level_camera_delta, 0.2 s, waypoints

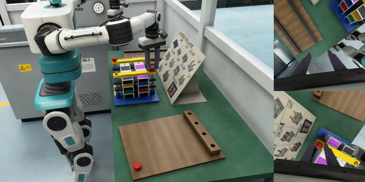R 60 540 1048, 0 100 0, -89 0 -46, 39. L -151 501 1480, 0 100 0, -38 0 -92, 68. Base. Camera 1539, -2 55 84, 100 4 0

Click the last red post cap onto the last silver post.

R499480494500499500500 L500500500 B500500500
